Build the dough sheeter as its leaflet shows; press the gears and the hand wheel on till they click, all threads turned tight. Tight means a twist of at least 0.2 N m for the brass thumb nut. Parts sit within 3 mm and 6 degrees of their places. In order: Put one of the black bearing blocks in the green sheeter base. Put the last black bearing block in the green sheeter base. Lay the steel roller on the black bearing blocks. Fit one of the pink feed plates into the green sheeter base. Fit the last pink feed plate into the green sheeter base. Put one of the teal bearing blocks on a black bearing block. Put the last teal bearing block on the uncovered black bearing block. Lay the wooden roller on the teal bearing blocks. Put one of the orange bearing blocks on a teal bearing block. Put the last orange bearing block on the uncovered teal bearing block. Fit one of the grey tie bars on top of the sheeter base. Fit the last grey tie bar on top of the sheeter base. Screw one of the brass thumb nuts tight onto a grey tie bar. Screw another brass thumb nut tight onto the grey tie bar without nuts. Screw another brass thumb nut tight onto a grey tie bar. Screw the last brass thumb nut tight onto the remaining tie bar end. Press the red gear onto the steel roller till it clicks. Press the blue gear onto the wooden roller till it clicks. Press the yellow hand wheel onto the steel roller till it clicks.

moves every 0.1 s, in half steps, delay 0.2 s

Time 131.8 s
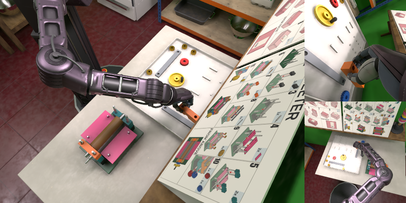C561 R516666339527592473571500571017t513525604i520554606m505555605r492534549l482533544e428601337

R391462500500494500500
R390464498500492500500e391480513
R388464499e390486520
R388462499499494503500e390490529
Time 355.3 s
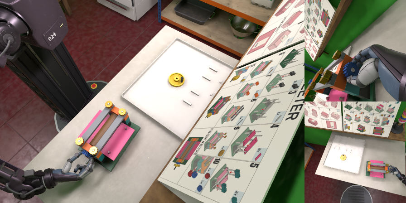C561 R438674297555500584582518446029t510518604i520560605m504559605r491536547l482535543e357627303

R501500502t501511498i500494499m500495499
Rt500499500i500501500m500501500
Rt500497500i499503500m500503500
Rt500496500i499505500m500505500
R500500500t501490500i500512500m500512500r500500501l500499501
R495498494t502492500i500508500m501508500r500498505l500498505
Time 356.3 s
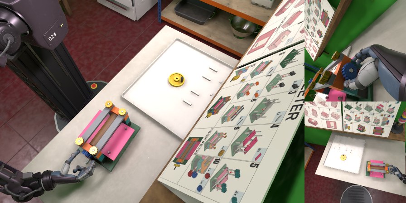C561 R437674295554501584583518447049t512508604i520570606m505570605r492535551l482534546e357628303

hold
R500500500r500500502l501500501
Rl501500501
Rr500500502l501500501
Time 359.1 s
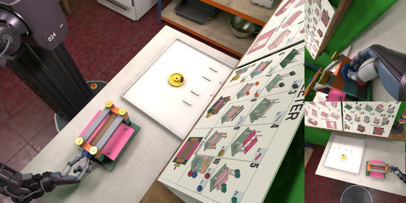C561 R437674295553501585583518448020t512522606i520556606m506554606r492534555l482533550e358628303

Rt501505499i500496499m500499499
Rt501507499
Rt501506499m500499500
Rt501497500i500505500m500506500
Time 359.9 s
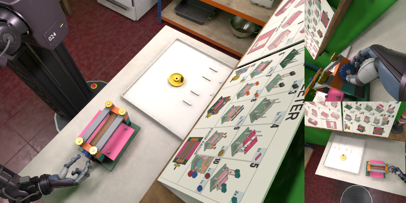C561 R436674293553500585583518448040t512514605i520566606m506566606r492534555l482533550e358628303

hold
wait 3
R504498509
R511498517
R512498521
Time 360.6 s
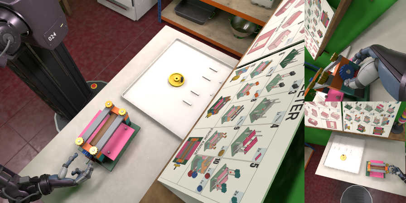C561 R436674294553500585583518448048t512509605i520569606m506570605r492534555l482533550e357628303

R512498521
R509498514
hold
hold
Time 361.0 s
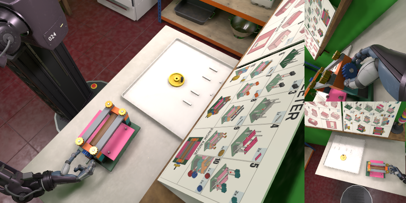C561 R438674297553500585583518448048t512509605i520569606m506570605r492534555l482533550e357627303

hold
Rt500506500i500496500m500495500
hold
Ri500495500m500495500
Rt500504500i500494500m500494500
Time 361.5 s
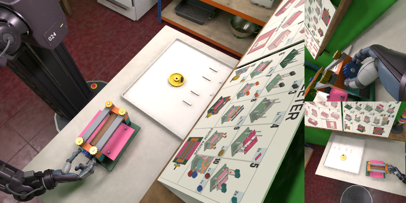C561 R438674297553500585583518448039t512514605i520566606m506566606r492534555l482533550e357627303

Rt500504500i500494500m500494500
Rt500504500i500494500m500494500
Rt500501499i499498499m500499499
Rt502517496i499491498m499492497r500500499l500500499
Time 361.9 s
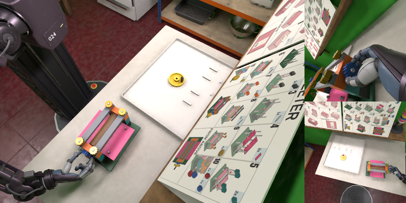C561 R438674297553500585583518448033t512515605i520561606m506562606r492534555l482533550e357627303

Rt503532489i498484495m499486494r500500497l500500498
Rt505540482i498479493m499481492l501500498
R497500499t504539483l501501498
R496500495i497479493m500480492r500500498l501501498
R497500493r500500498
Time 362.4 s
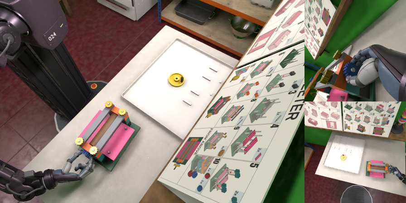C561 R438674297553500585583518448029t512519604i522560605m504561605r492534553l482534547e357627303

Rr500500498l500500498
hold
Rt505539482r500500498l500500498
hold
Rt503531489i496484496m500485495
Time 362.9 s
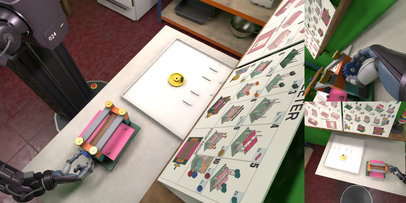C561 R438674297553500585584518448030t512518604i521560605m505561605r492534549l482534544e357628303

Rt501511498i499494499m500495499r500500501l500500501
Rt500499500i500501500m500501500
Rt500497500i501503500m500503500
Rt500496499i500505499m500505499
Rt500484499i500516499m500517499r500500502l500499502
Rt500474499i499525500m500526500r500500503
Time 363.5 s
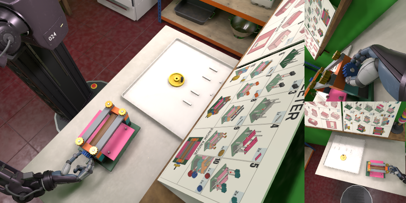C561 R438674296553500585583518448036t512515604i522563605m505564605r492534550l482534545e357628303

Rt500479499i498520500m500519500l501499502
Rt500489499r500500503l501499502
Rt500499500l500500501
Rl500500502
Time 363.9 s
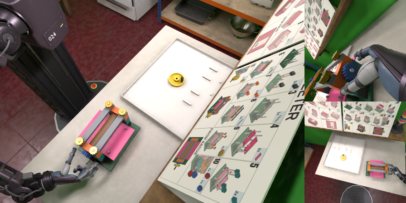C561 R438674296553500585583518448080t512491604i520587605m505587605r492534554l482533548e357628303

Rr500500501
R498498501
R491488486
R483472475
R491436482497498499500
R504404500494494501500
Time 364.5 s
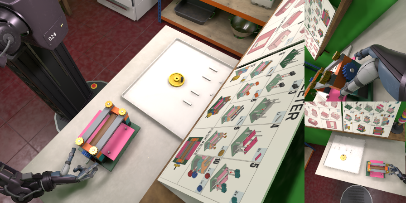C561 R437673294553500585583518448080t512492604i520587605m505587605r492534555l482533550e357626303

R525396524489486505500
R537410540482478509500
R549436550478472509500
R554460552475470508500
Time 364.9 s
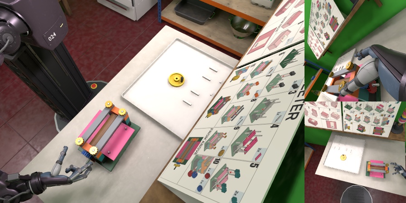C561 R438656296547506588586517452080t512492604i520587605m505587605r492534555l482533550e354613302

R553480550475472508500
R548488548477474507500
R541494543479478503500e531522491
R533496535483482502500e533504491
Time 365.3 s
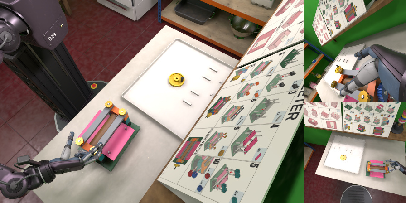C561 R448649305529523593593515467080t512492604i520587605m505587605r492534555l482533550e358618302

R527496529485484501500
R526496527486486503500e531494491
R527498529486484503500e535484490
R539494539480480501500
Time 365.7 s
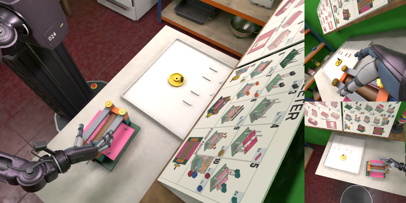C561 R454649312516534593597514478080t512492604i520587605m505587605r492534555l482533550e364618300

R549494550474474501500
R554494556470470499500e573468491
R555494558470468499500e578470496
R553496559471468496500e577478503
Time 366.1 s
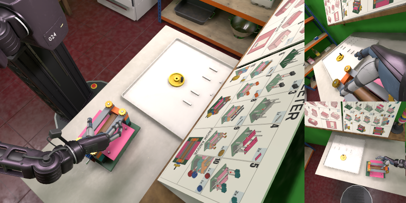C561 R461649320502547588599512491080t512492604i520587605m505587605r492534555l482533550e376613298

R553496559471470496500e574480506
R554496561472470493500
R554496561471470492500
R552496561473470491500
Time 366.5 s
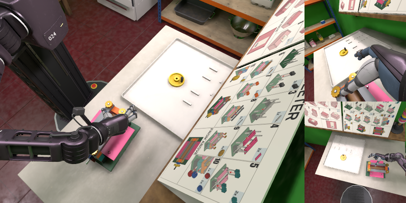C561 R472649331485564575599510511080t512492604i520587605m505587605r492534555l482533550e392609299

R551496560475470490500
R552496561474468488500
R551496560473470486500
R549496561475470485500
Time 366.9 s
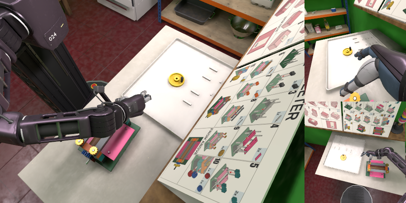C561 R482648342475578558595508531080t512492604i520587605m505587605r492534555l482533550e408605304

R548496561477470485500
R549498561477470485500
R549498561478470482500
R548496561480470481500
